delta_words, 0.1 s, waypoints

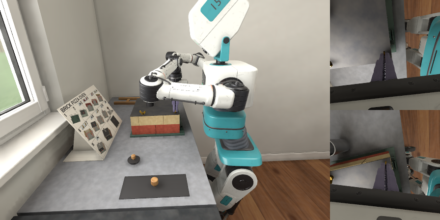R 39 369 1199, 0 100 -1, 94 0 -35, 3. L 45 370 923, -1 100 0, 100 1 2, 3. Base. Camera 521, -1 37 93, 100 3 0

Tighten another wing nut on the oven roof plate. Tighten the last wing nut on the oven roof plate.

R up 1 tipaway 0 open 36 L up 1 tipaway 0 open 41 B500500499
